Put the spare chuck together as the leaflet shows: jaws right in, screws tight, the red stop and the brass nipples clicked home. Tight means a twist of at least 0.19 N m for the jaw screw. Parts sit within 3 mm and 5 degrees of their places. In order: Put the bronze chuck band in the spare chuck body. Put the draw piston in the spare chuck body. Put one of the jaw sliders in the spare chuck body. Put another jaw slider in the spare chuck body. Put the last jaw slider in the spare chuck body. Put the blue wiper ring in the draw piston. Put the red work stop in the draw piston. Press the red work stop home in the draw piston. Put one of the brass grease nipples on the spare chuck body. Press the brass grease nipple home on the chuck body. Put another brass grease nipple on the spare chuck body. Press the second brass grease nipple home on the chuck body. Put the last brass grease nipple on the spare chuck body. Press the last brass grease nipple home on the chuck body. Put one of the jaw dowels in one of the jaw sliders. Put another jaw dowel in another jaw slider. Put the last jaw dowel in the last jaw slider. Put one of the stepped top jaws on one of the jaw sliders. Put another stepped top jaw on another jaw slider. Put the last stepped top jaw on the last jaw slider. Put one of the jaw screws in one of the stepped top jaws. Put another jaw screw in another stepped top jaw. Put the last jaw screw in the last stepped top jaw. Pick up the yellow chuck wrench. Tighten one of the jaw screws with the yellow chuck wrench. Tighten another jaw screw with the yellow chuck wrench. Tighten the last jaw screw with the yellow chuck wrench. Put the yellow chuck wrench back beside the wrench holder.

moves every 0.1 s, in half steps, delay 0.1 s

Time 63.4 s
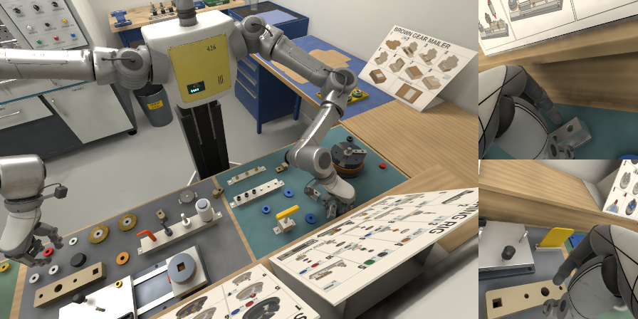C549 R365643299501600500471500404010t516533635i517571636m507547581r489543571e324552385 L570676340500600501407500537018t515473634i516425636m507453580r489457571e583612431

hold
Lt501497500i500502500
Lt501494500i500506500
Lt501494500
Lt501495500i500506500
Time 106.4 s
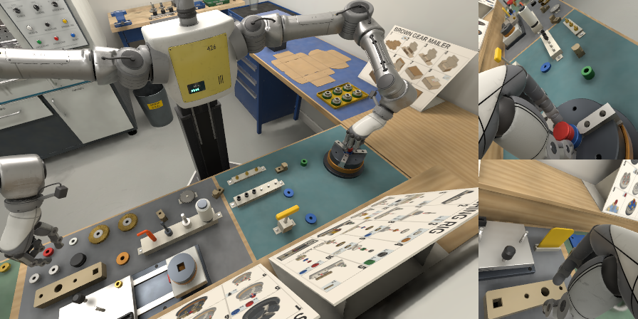C549 R366642299501600500471500404010t516533635i517571636m507547581r489543571e324553385 L598659397500600499591501542011t516468634i516428636m507452572r489455563e604576483

Lt499504500m500500502r500501502
Li500498500r500501505
Lt500502500m500500502r500501506
Li500501500m500500502
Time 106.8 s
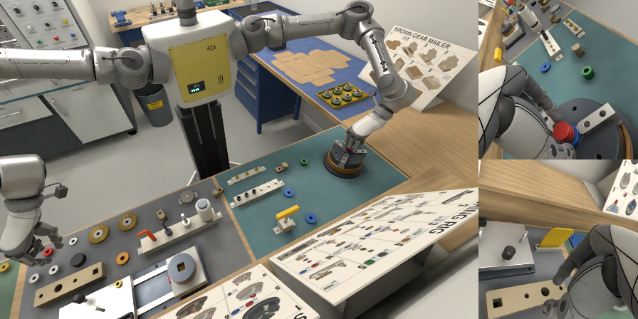C549 R366642299501600500471500404010t516533635i517571636m507547581r489543571e324553385 L598659397500600499591501542017t515472634i516425636m507452573r489456566e604576483

Lm500500502r500500503
Lm500500502
L500496500m500500502
L498492501m500500502
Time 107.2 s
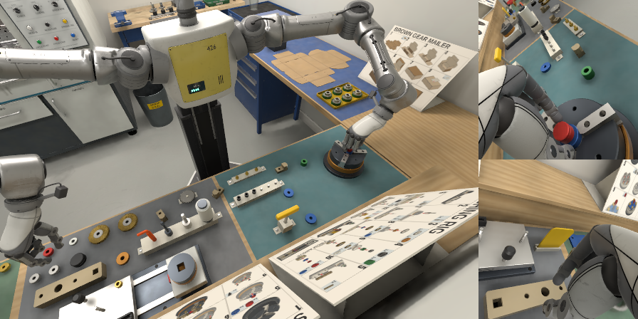C549 R366642299501600500471500404010t516533635i517571636m507547581r489543571e324553385 L598659397500600499591501542018t515473634i517425636m507452576r489456571e604576483

L498486501502500499500m500500502
L496482501m500500502
L496480501m500500502
L498484501502500499500m500500502
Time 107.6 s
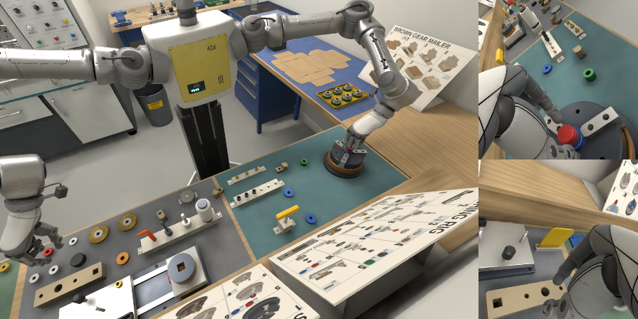C549 R366642299501600500471500404010t516533635i517571636m507547581r489543571e324553385 L598657396500600499591500542018t515473634i517425636m507453578r489456571e604575483

Lm500500502
hold
hold
Lt501497501i500504500
Lt501496501i500506500
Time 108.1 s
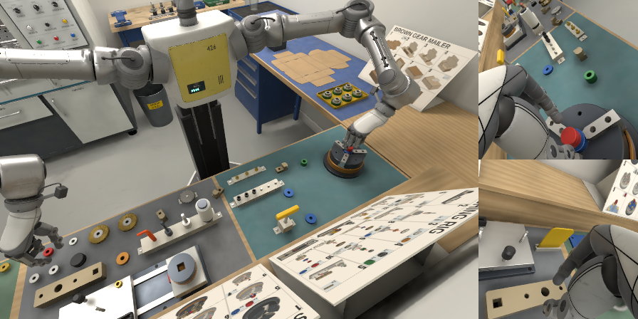C549 R366642299501600500471500404010t516533635i517571636m507547581r489543571e324553385 L598655396501600500591499542018t515473634i517425636m507453580r489456571e604574483

Lt501495500i500506500
Lt501494500i500506500
Lt501494500i500506500
Lt501495500i501506500
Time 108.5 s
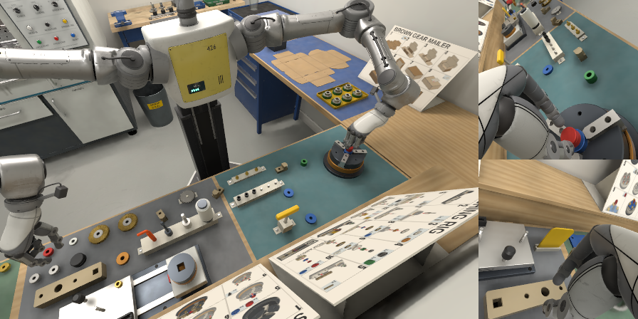C549 R366642299501600500471500404010t516533635i517571636m507547581r489543571e324553385 L598655396501600500591499542009t516467635i517432636m507453580r489456571e604574483

Lt501495500i501507500
Lt501495500i501506500
Lt501495500i501507500
Lt501495500i500505499
